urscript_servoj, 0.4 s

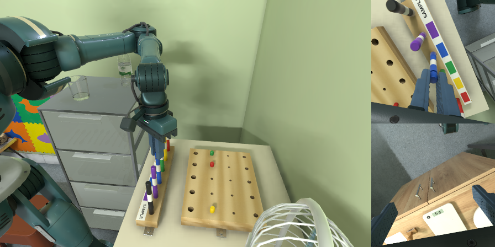R joints -7 118 34 124 128 -94 46, 306 -295 312, 0 0 -100, 0 100 0, 110. L joints 92 72 -96 130 -92 86 -55, 339 270 109, 0 0 -100, -92 40 0, 11. Torso joints 394. Base. Camera 568 -106 483, -31 78 -54, 93 38 2
servoj([-0.1188, 2.0663, 0.5959, 2.1605, 2.2286, -1.6336, 0.7944]) # right
rq_move(0) # right
servoj([1.6005, 1.2514, -1.6699, 2.2773, -1.6099, 1.5056, -0.9529]) # left
rq_move(229) # left
set_torso([0.394])
set_base([0.000, 0.000, 0.0000])

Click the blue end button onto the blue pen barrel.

servoj([-0.1204, 2.0683, 0.5966, 2.1597, 2.2293, -1.6325, 0.7943]) # right
servoj([1.5868, 1.2490, -1.6770, 2.2742, -1.6261, 1.4929, -0.9526]) # left
rq_move(255) # left
